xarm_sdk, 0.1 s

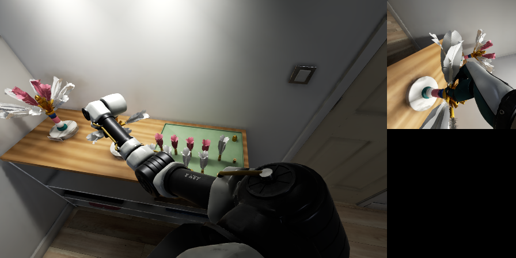R 695 -158 1005, 26 -25 -93, 69 72 0, 0, tips 16 35 124, 17 56 125, 7 45 63, -10 43 56, -22 42 51. Base. Head -46 46. Camera 50 -60 1551, 48 -50 -72, -72 -70 0
arm.set_servo_cartesian([694.9, -157.6, 1005.5, 179.8, 21.2, 136.1])
arm.set_gripper_position(3)
arm.move_thumb(16.1, 35.3, 123.9)
arm.move_index(16.5, 56.4, 125.1)
arm.move_middle(6.7, 44.9, 62.8)
arm.move_ring(-10.5, 43.2, 56.1)
arm.move_little(-22.0, 41.6, 50.6)
base.move(0.0, 0.0, 0.0)
head.move(-45.7, 45.8)

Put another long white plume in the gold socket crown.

arm.set_servo_cartesian([690.3, -162.5, 1005.5, 179.8, 21.0, 144.4])
arm.set_gripper_position(2)
arm.move_thumb(18.0, 45.4, 120.8)
arm.move_index(18.0, 46.4, 121.6)
arm.move_middle(6.7, 45.1, 63.2)
arm.move_ring(-10.7, 43.4, 56.0)
arm.move_little(-21.3, 40.8, 51.3)
head.move(-45.6, 45.8)
